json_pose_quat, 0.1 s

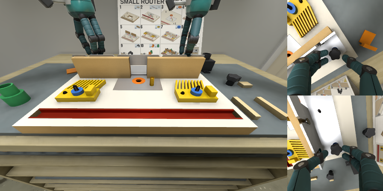R 525 -140 99, 1 0 -100, 98 -22 1, 34, tips 0 -26 145, 12 25 146, -12 25 147. L 530 169 99, 0 1 -100, 63 78 1, 34, tips 0 27 145, 12 -25 146, -12 -25 146. Base. Head 0 38. Camera 189 0 179, 79 0 -62, 0 -100 0
{"right": {"position": [0.525, -0.140, 0.099], "rotation": [0.005, 0.779, 0.626, 0.003], "gripper": 0.034, "thumb": [0.000, -0.026, 0.145], "index": [0.012, 0.025, 0.146], "middle": [-0.012, 0.025, 0.147]}, "left": {"position": [0.530, 0.169, 0.099], "rotation": [0.002, -0.335, -0.942, -0.006], "gripper": 0.034, "thumb": [0.000, 0.027, 0.145], "index": [0.012, -0.025, 0.146], "middle": [-0.012, -0.025, 0.146]}, "base": [0.000, 0.000, 0.000], "head": [-0.001, 0.664]}

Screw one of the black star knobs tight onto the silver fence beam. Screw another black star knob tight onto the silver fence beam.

{"right": {"position": [0.525, -0.141, 0.096], "rotation": [0.004, 0.594, 0.804, 0.004], "gripper": 0.035}, "left": {"position": [0.530, 0.169, 0.096], "rotation": [-0.002, -0.084, -0.996, -0.007], "gripper": 0.035, "index": [0.012, -0.025, 0.147]}}
